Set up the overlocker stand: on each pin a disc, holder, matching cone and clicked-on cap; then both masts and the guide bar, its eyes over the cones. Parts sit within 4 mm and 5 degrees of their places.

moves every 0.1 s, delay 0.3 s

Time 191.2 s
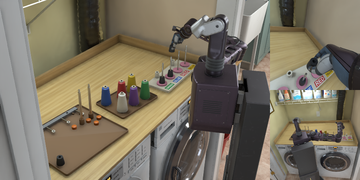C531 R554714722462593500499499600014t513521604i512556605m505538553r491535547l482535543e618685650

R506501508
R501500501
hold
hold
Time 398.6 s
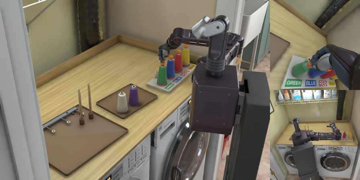C531 R536721693499600501445499583003t512529604i519545604m505545604r492534555l482532550e614680653

Rt501506499i499497499m500499500
Ri499494499m500497499
Ri499494499m500496499
Rt500494500i500503499m500504499
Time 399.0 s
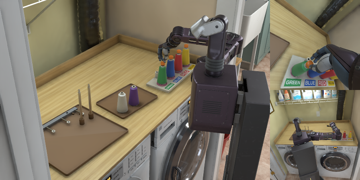C531 R536720694500600500445500583013t512528605i521554607m506552607r492534555l482532550e614680653

Rt500489500i500511499m500511499
hold
hold
Rt500497500
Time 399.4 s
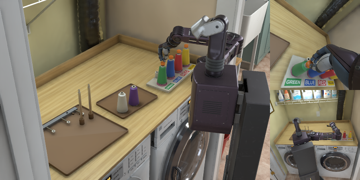C531 R536720694500600500445500583015t513525604i520553605m506553605r492534555l482532550e614679653

hold
R499501499
R499504499e499505500
R499509499
R499511499
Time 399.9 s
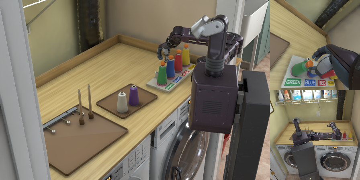C531 R536720693500600500445500583028t513519604i520560605m506560605r492534555l482532550e614679653

R499511499
hold
hold
R499500499
